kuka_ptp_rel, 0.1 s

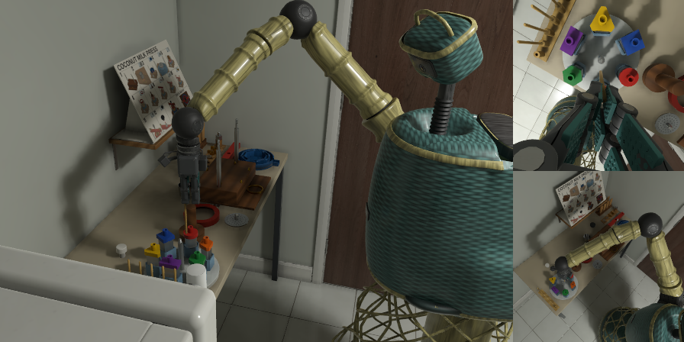R joints 138 12 42 100 139 58 47, 716 19 273, 0 1 -100, 8 -100 -1, 5. Torso joints 582. Camera 427 1236 1005, 7 -89 -46, -100 -9 2

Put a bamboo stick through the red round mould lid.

PTP_REL {A1 0.51, A2 1.49, A3 -1.19, A4 0.82, A5 -0.43, A6 -0.23, A7 -1.15}
GRIP(0.0)
